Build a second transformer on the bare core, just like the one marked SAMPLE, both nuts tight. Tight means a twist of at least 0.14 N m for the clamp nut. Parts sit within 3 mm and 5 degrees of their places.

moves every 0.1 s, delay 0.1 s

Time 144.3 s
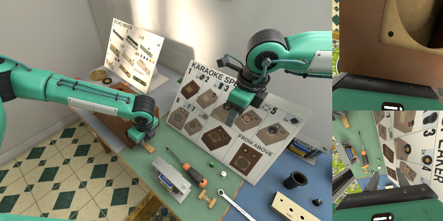C547 R552596328500600500569500573049e637529291 L477645338490599509565500576014e396558328

L505457493500497500500e501474499
L507451490501495500500
L509452487500492500500
L511462483499488500500
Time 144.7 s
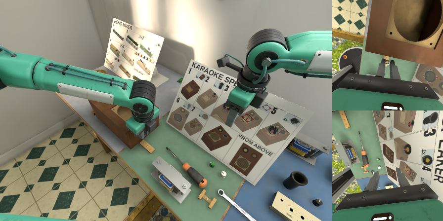C547 R552596328500600500569500573049e637529291 L479627336490599510562499579014e396548328

L511474481499484499500
L511485479500482499500
L510493479500482499500
L510497479499482500500
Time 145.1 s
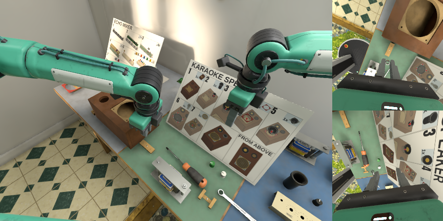C547 R552596328500600500569500573049e636529291 L484615329489599507543498590014e399542328

L509498479499481500500e514497505
L509499478499481500500e514498505
L509500479500482500500e513500505
L509500479500482500500e514501505
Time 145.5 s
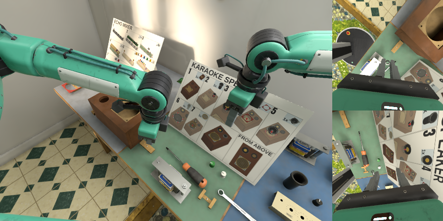C547 R552596328500600500569500573049e636529291 L488615320488599503517499599014e405541331

L509500479499482500500e515499504
L509505480499483500500
L508511483500485501500
L504515490500491500500
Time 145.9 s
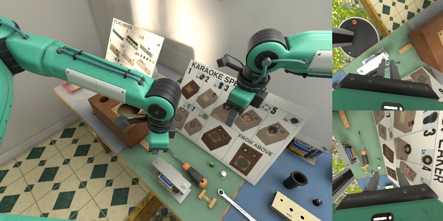C547 R552596328500600500569500573049e636529291 L492615312487599499491500600014e412540333

L501516496500496500500
L499510499
L500504499
hold
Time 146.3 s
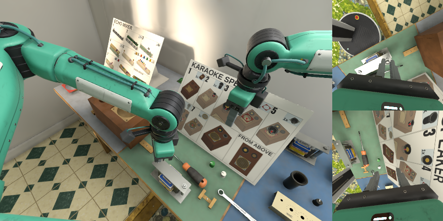C547 R552596328500600500569500573049e636529291 L494621309486599498482499598014e415544334

L499500499
hold
hold
hold
